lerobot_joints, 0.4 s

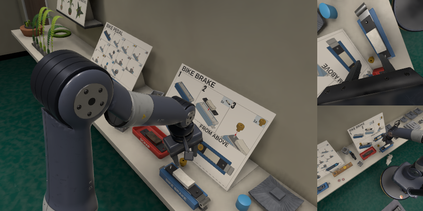R joints 4 16 102 -2 46 -68, 474 -35 100, 27 -5 -96, -87 41 -27, 57. Torso joints 385. Base. Camera -43 -302 702, 65 50 -57, 64 -77 6
{"j1.pos": 4.0, "j2.pos": 15.8, "j3.pos": 102.1, "j4.pos": -2.1, "j5.pos": 45.9, "j6.pos": -68.1, "grip.pos": 52, "t1.pos": 385.3, "forward.pos": 0.0, "left.pos": 0.0, "turn_left.pos": 0.0}

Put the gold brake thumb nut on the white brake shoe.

{"j1.pos": 2.4, "j2.pos": 22.1, "j3.pos": 92.8, "j4.pos": -1.0, "j5.pos": 56.3, "j6.pos": -106.0, "grip.pos": 42, "t1.pos": 385.2, "forward.pos": 0.1, "left.pos": 0.1, "turn_left.pos": 0.0}
